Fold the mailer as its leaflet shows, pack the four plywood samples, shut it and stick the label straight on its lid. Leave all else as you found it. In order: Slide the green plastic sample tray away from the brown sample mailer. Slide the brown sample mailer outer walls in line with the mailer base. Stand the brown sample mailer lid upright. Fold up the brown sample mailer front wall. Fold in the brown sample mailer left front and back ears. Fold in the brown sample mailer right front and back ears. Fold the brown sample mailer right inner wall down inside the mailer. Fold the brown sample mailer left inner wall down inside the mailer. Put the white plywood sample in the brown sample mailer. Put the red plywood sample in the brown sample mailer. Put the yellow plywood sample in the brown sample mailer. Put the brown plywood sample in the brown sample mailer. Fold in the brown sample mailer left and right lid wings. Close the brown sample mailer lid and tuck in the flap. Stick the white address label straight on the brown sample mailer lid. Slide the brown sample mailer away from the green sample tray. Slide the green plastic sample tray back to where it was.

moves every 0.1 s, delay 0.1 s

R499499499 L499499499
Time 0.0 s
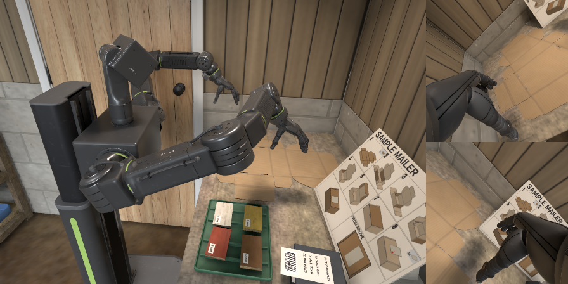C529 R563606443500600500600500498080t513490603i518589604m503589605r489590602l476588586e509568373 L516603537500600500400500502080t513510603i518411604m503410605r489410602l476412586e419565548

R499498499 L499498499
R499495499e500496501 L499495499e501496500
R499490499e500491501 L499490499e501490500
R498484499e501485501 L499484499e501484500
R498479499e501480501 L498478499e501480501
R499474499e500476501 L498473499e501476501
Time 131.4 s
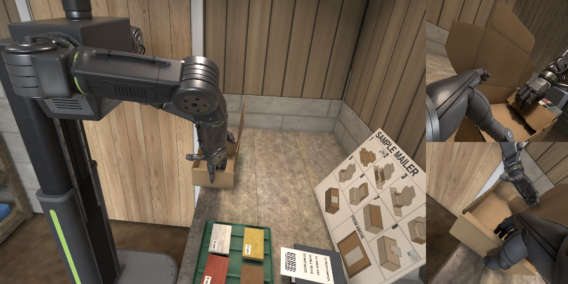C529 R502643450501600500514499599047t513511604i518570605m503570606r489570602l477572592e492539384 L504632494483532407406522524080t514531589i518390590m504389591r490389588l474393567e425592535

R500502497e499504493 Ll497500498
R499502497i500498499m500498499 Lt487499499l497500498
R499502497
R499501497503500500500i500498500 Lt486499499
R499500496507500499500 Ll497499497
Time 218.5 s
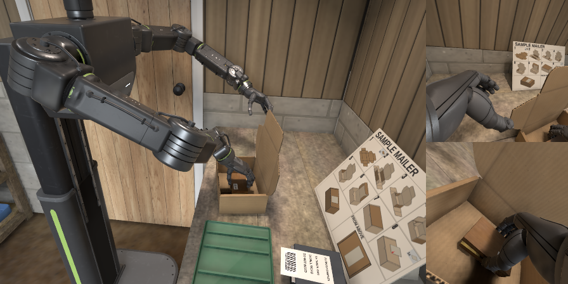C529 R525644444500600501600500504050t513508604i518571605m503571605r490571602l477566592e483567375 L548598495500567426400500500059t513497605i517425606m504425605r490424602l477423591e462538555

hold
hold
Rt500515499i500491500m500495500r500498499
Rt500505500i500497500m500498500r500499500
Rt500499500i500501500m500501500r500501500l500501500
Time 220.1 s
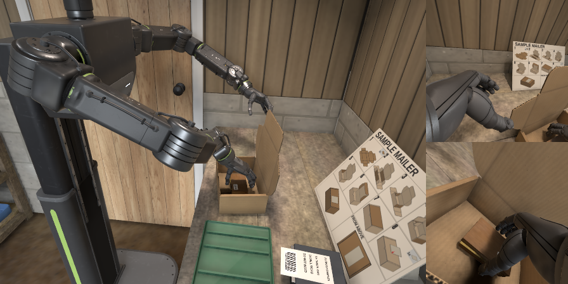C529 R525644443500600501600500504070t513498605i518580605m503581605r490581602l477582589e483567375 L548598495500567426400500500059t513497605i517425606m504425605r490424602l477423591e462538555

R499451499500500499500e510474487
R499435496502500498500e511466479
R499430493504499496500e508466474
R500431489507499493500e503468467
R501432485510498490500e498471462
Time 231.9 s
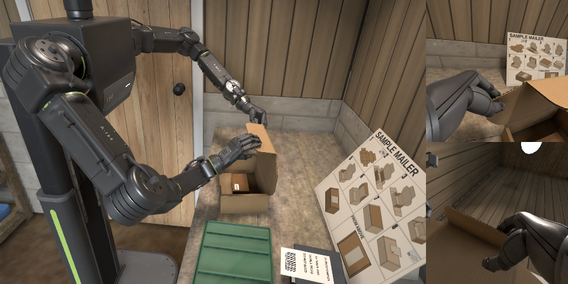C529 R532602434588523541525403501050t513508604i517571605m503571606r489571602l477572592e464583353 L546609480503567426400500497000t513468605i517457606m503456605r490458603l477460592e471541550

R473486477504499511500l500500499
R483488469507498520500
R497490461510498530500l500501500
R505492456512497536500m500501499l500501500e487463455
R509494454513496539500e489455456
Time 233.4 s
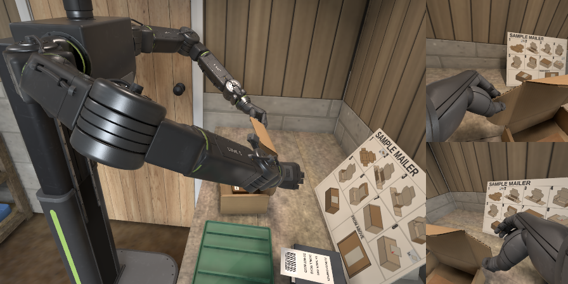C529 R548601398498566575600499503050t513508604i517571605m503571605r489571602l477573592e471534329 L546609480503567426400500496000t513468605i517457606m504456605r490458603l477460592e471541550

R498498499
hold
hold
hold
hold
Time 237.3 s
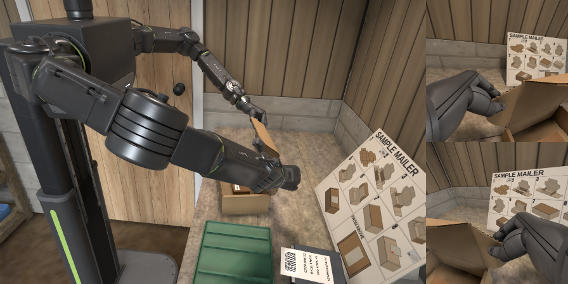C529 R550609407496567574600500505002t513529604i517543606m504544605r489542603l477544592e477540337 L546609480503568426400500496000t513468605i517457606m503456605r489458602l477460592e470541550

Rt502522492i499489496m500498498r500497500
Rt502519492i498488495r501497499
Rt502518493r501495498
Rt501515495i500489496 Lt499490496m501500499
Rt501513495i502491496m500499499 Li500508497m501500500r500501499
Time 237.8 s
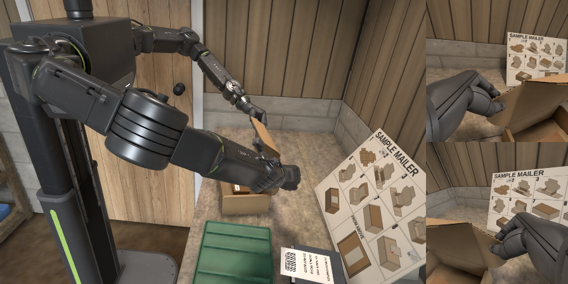C529 R550609408496567574600500505000t513532604i514543605m503543604r489540603l477540592e477540337 L546609480503567426400500496000t513468605i517457606m503456605r489458602l477460592e470541550

Rt501512496i502492497r501496498
Rt501511496m500501500r501497499 Lt499491497r500501500
hold
Rt500510496i500493497 Li500507497
hold
Rt500509497
Ri500493498 Le499505500
R496499500501504500500 L496500497500496500500e490515504
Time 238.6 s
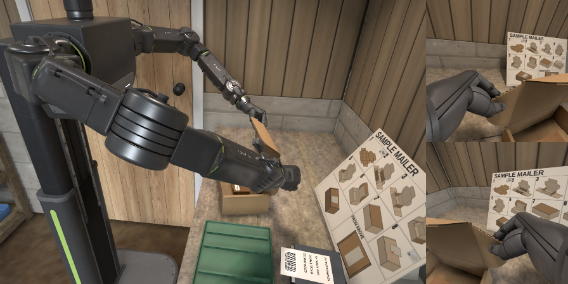C529 R550609407496567574600500505000t513531604i517543605m503544604r489540603l477540592e477540337 L546609480503568426400500496000t513468604i517456606m504456605r489458603l477460592e470541550

R492499501501511500500 L492500497500489500500e479530508
R489499502500517500500 L488500497500481501500e471539510
R486499503500520500500i499494498 L483502498501477502500e471539508
R484499504500525500500i499495498 L482500497501473501500e479531503
R482500506500533500500r501497498 L483500494500466499500t501492497r501504498
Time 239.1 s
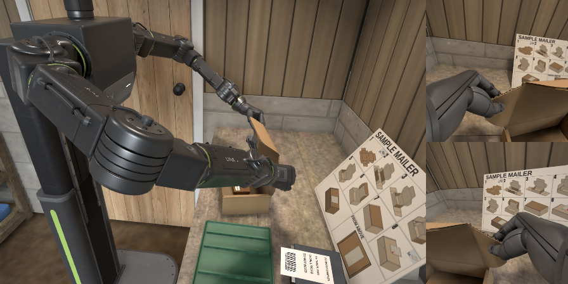C529 R548609408508567574599500488000t513531605i518542606m503544604r489540603l477540592e471548332 L544609480515568428402500479000t511468604i517457605m504456605r489457603l477460592e463550553

R481500508500537499500 L483499490499463499500
R481499510501534498500 L482499487498466498500
R483498513501527498500r502494497 L483499485499473498500t503492498
R485499516501520499500e504522520 L485499483499479498500
R486500517501516499500e507517521 L487499482499484499500
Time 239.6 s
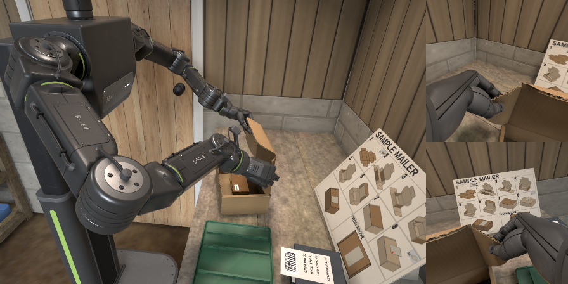C529 R541609410541567562583500445000t512531605i517542605m503544604r489540603l477540592e463567333 L538609477547568443423501437000t511468604i518456606m504455605r489457603l477460592e460563549

R487501518501514499500r500498499e508516522 L489500480499486499500m500502499r500501499
R487502519501514499500r500501500 L489500477499488498500e494545469
R487503520501513499500 L488501474499489498500e462578451
R484506518501510499500t499508497e498525523 L485506482499490498500e437586445
R481510514501505498500e487527517 L481511492499492498500t498491497i500513496e436565455
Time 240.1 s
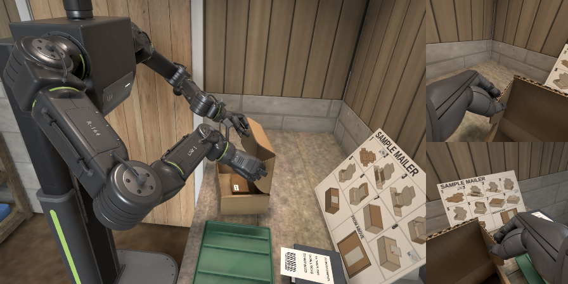C529 R537609415556566550568499426001t515532604i517548607m503544604r490538601l477540592e465574342 L533609469559567455438502422004t516468604i517449607m504453606r489460601l477460592e459579538

R478515509501501498500t498509497i500487496r500501500e478528510 L479516498499496497500e448536473
R478519506500499497500e474526505 L478519498499499496500e459520485
R479522505500497497500e472524503 L480522498499501496500e462513491
R481525504e470522501 L481523499499502497500e463510493
R483526502500496498500e469519501 L483524500499503497500e464507494
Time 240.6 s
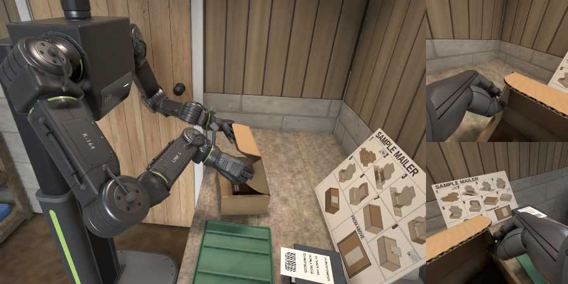C529 R528614417561563547563496422004t516531604i518550607m503544604r490539601l477540592e456585346 L525615468565564459444504417004t515467604i519447608m504453606r489459601l477460592e437598525

R484527500500495498500e469518500 L485525501500503497500t501491497m500504498e468504497
R487523500500496498500e475513500 L488522501500503497500
R492515501e485508500
hold
R499503503500498500500 Lt502490497i498515496m500502499
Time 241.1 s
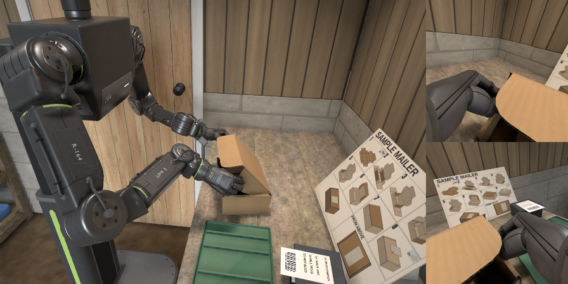C529 R522623416562561549566494425004t515530605i518549607m503544604r490539601l477540592e445592346 L519624468566562458442507419004t515468604i519448608m504454605r489459601l477460592e425599523

Rt501511496i499489496r500501501
hold
hold
Rt500510497 Lt501491497i499513496m500501500
Rt500509498i499490497e495503502 L500501499t501492498
Rm500501501
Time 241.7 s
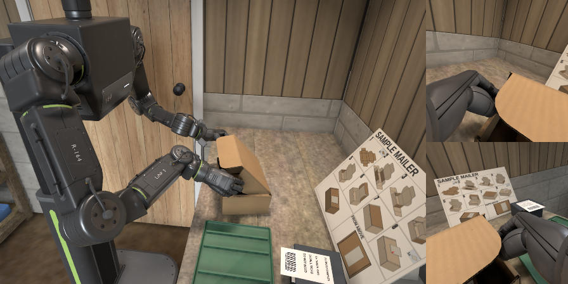C529 R522624416562561549566494425004t516530604i518549607m503544604r490540602l477540592e444592346 L519624469566562458442507419004t516468604i518449608m504454605r489459601l477460592e425599523

Rt500509498 Lt500493498
Ri499491497 Li499512497m499500500
hold
Lt500493498
Rt500507498i499493498 Lm501502499
Rt500502500i500498500
R499501502t500499500i500501500r500501500l500501500e495504503 Li499511497
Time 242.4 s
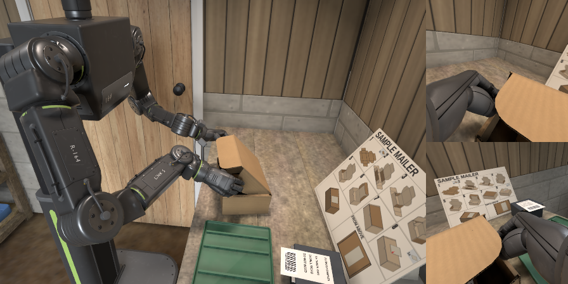C529 R522624416562561549566494425005t515529605i518549607m503545605r490540602l477540592e443593346 L519624469566562457442507419004t516469605i518449608m503455605r489459601l477460592e425599523

Rt500499500i500501500m500502500r500502500l500502500 Lm500501500
R499501502t500499499i500502500m500503500r500503500l500503500
Rt500498499i500503500m500504500r500503500l500503500
Rt499495499i500507499m500506500r500507500l500507500
R499501501t498490499i500515498m500510500r500515500l499516500
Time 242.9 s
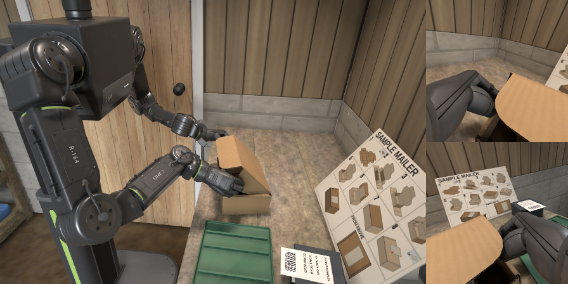C529 R522624416561561550567494426010t516526605i518550607m503548605r490543602l477543592e442594347 L519624469566562458442507419004t516469605i517450607m504455605r489459601l477460592e425599523

Rt498490500i499516495m500511500r500517500l498516500
Rt498495500i499513495l500512500
Rt499500500i500503498l501507500
Rt499502500i500496502l501503500
Ri501494503r499500500
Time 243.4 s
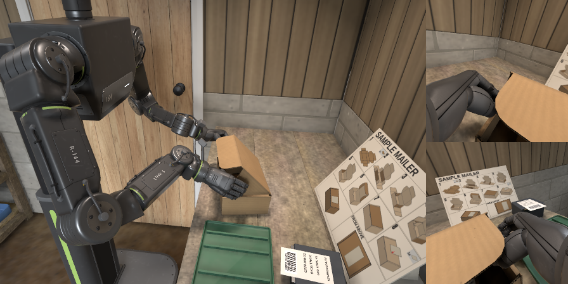C529 R522624417561561550567494426034t513517604i517567603m503560605r490561602l477561592e442594347 L519624469566562457442506419004t516469605i517450607m504455605r489459601l477460592e425599523

hold
R498500499e494503502
R492500496i500499500
R486500491
R478500483
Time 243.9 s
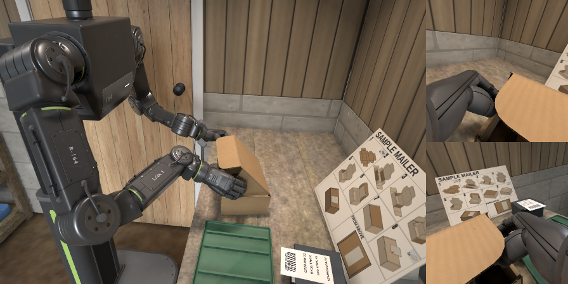C529 R521624416561561550567494426030t513518605i518561606m503561605r489561602l477563592e440595347 L519624468566562457442506419003t516469605i517451607m504456605r489459601l477460592e425599523

R475499474
R477498463e478482465
R484493456500498500500
R492486461496491502500
R499479473492482503500
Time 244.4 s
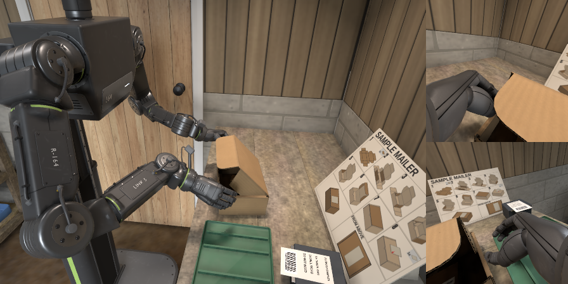C529 R513623404561562550567494426030t513518605i518561606m503561605r489561602l477563592e432589335 L519624468566562457441506419003t516469605i517452607m504456605r489459601l477460592e425599523

R505471488488472505500
R508466498485466506500
R509463503483462507500
R509463506483462508500e531446478
R509466514483465508500e537452488
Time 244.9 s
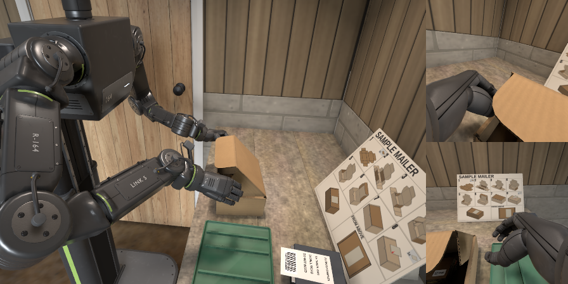C529 R514612398534575557591489460030t513518605i518561606m503561605r489561602l477563592e436571320 L519624468566562457441506419002t516469605i517452607m504456605r489459601l477460592e425599523

R510470523484470507500
R511479539484478507500
R511488554484487506500
R511495564484493506500e568505550 Lt499493498i500507498
R511497567485496505500e567500557
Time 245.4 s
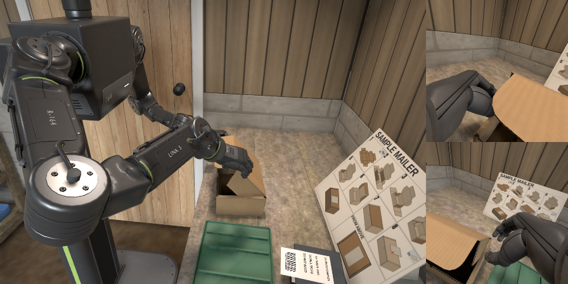C529 R517602409505590544600494501030t513518605i518561606m503561605r489561602l477563592e456558323 L519624468566562457442507419002t516469605i517452607m504456605r489459601l477460592e425599523

R508498555488498504500e554496552
R505498540491499502500
R502498521
R500498508
hold
